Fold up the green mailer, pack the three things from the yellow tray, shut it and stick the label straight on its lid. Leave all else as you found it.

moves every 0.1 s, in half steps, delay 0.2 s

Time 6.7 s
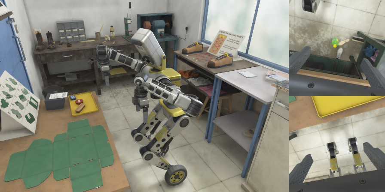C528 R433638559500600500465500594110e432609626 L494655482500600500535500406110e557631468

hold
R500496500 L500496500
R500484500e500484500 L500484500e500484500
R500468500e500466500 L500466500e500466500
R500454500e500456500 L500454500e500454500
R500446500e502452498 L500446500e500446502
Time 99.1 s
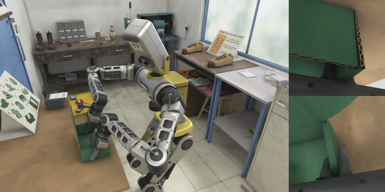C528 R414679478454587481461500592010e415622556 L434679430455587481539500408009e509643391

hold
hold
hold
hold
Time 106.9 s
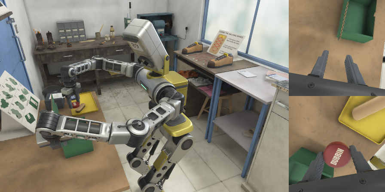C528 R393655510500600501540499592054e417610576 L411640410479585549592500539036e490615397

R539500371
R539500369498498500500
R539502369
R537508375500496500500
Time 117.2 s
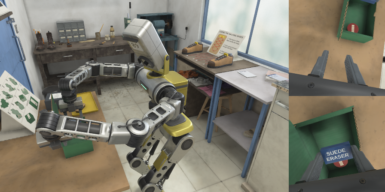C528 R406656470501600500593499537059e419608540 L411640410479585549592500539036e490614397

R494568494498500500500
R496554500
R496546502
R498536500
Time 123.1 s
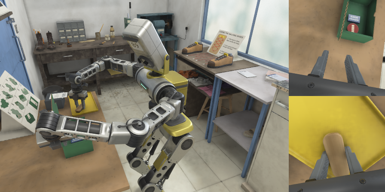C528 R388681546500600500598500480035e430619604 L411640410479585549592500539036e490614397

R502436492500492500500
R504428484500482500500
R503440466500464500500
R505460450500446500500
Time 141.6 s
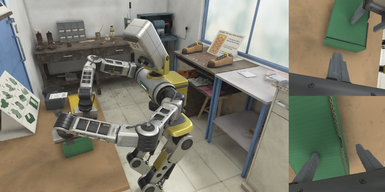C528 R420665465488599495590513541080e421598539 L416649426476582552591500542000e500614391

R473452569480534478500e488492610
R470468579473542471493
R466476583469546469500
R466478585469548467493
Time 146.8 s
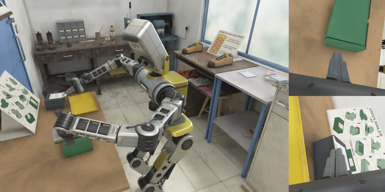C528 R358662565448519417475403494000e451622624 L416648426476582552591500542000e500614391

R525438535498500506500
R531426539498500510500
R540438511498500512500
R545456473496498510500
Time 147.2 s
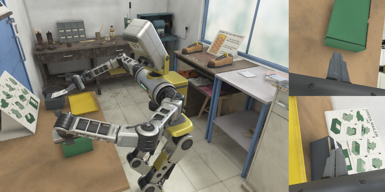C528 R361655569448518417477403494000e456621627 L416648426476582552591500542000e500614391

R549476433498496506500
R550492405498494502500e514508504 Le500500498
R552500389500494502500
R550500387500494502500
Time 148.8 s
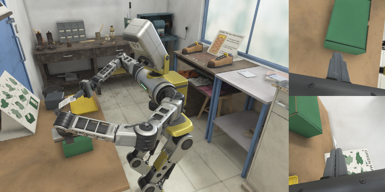C528 R392645518455511412485401495000e454620626 L414649428476582552591500542000e498614392

R517500462500498502500 L492502514e490490506
R527500439500498502500 L485502528e484496510
R540502413500496502500 L475504547e468496519
R546506397500496502500 L469504557e464498523
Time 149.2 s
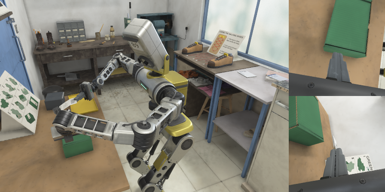C528 R395645510456511411486401495000e448619622 L412649431476582552591500542000e497613393

R550512393500496500500 L467506559
R550512395500496500500 L469504553
R546518403500496500500 L475504545
R535520427500496500500 L481502534
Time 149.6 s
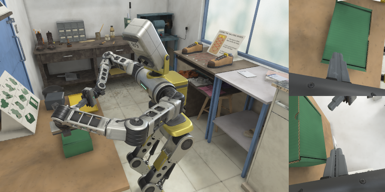C528 R405646489458510410487401495000e431612605 L406650442476582552591500542000e489613398

R521524458 L486502524
R508518482 L494500514
L498500504
hold
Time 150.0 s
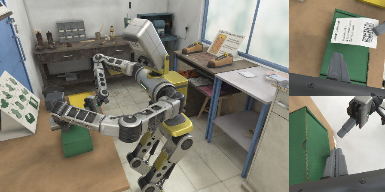C528 R412651474461511409487401494000e420611586 L402650450476582552591499542000e484613402

hold
R500504502 L496502506
R502508502 L492504514
R500514502 L486508524
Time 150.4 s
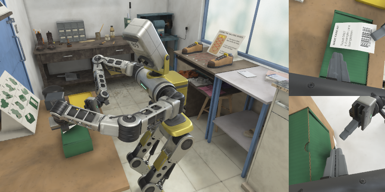C528 R413652473461511409487401494000e420612585 L402650450476582552591500542000e484613402

R500518502500498502500 L483512532
R502522504 L479514540
R502522504 L477514544500502500500
R502518502 L477516542
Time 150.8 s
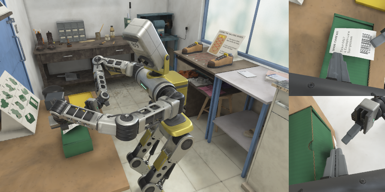C528 R413654473461511408487401494000e420614585 L399652455476582552591500542000e481614405

R502514502 L479522538
L487532528
L492538516
L496536506
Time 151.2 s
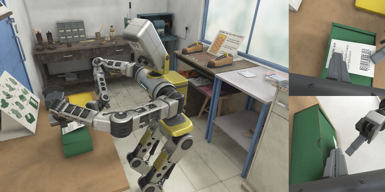C528 R413658474462510408488401494000e419617585 L394656464477582552591499541000e475615411

L498526502
L500516500
hold
hold
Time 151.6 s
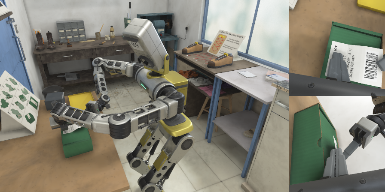C528 R413658474461510408488401494000e419617585 L393662466476582553591500542000e474618413

R502500500500498500514
R502500500500498500509
hold
L500516500498500498500
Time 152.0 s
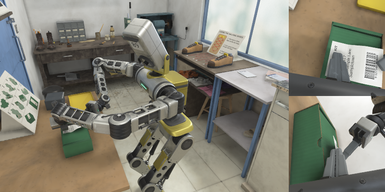C528 R413658474461510408488401494002e419617585 L393662466476581553591500542000e474618412

R502500506
R508496520
R509490540500500496500
R507480560504500492500
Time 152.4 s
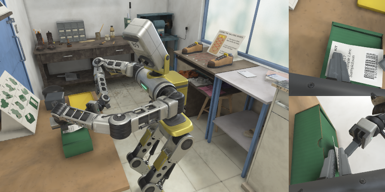C528 R414658475462510408488401494008e420617586 L393662466476581553591500542000e474618412

R501462566506500490514 L500510500
R495444558506500488500 L502500500
R493430538504500488526 L510492506
R496416516 L526482511
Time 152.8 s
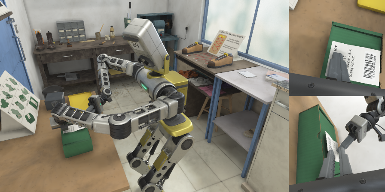C528 R415653486462514409483402492023e427613600 L393662466476582553591500542000e474618412

R500422504502500498511 L534482515
R500442500 L538494515e520486478
R500466500 L530510513e518494482
L518518508e510500490
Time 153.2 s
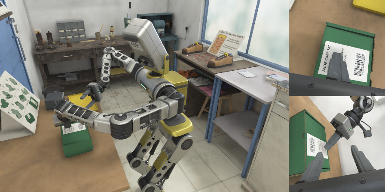C528 R414637491463518409478403490060e436603609 L398659468476582552591500542000e476616410

L506522504e504510496
R498500500 L502518502e500506500
L500514500e500506500
hold
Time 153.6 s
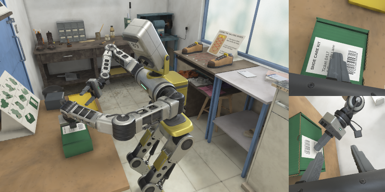C528 R415633491463519409478403489060e437599609 L402662470476582552591500542000e478616407

L502508500
L504498502
L512490506
L526482513
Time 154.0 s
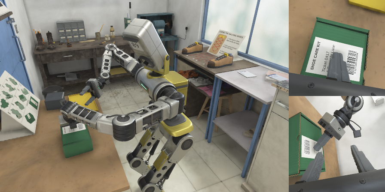C528 R414633491463518409478403489060e437599609 L402662470476582552591500542000e479616407

L534484515
L536496515
L528510511
L516520508
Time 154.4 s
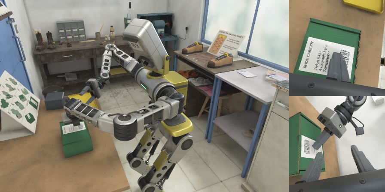C528 R414633491463518409478403489060e437599609 L407659473476582552591500542000e481614405

L506524504
L502520500
L500514500
L500516500
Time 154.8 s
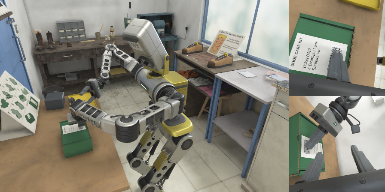C528 R414633491463518409478403489060e437599609 L411662474476582552591500542000e482615403

hold
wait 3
R498502498
hold
hold
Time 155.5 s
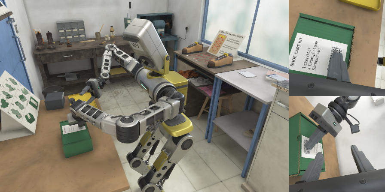C528 R415633491463518409478403489060e437599609 L411662474475581553591500542000e482615403

hold
L500502494
L502486488498500498514
L505462474498500498508
R500498500 L513440460500500500516
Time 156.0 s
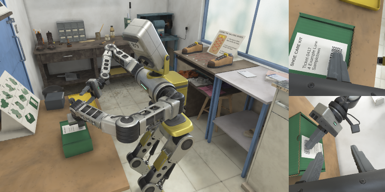C528 R414633491463518409478403489060e437599609 L411662474476582552591500542000e482615403

L519440440
L524448423500500500529
L526454415
L528458413500500500514
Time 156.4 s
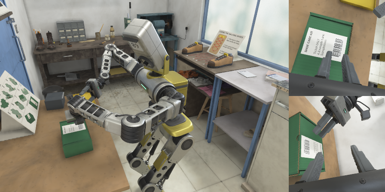C528 R414633491463518409478403489060e437599609 L414651464476582552591500542036e488612399

L526460415e545486475
L524464423500500500506
L519472442
L513482462
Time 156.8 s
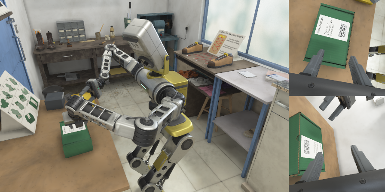C528 R414633491463518409478403489060e437599609 L420642445476582552591500542060e499609392

L506492482
L502498494
hold
hold
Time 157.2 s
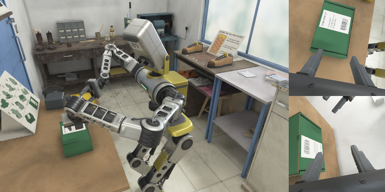C528 R414633491463518409478403489060e437599609 L422638438476582552591500542060e503609390

hold
hold
hold
hold
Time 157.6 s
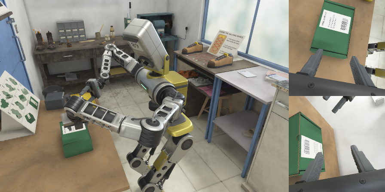C528 R414633491463518409478403489060e437599609 L422638438476582552591500542060e503609390

hold
hold
hold
hold
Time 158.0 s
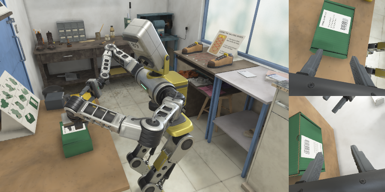C528 R414633491463518409478403489060e437599609 L422638438476582552591500542060e503609390

done
